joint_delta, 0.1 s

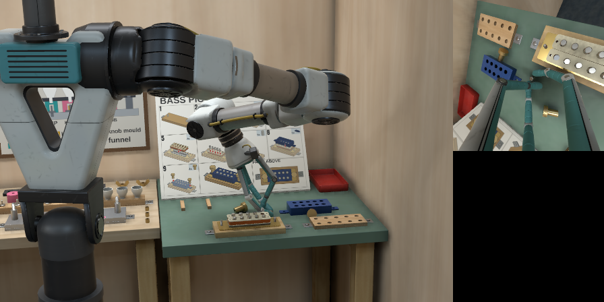R joints 66 50 -93 109 53 -100 -31, 524 -351 22, 3 -47 -88, -7 88 -47, 29, tips 0 28 181, 15 8 200, -15 9 200. Torso joints 440. Base. Camera -1154 -473 653, 95 13 -27, 13 -99 -3

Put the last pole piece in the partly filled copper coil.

R513507510517514482498501t500500500i500500500m500501500 B500500500
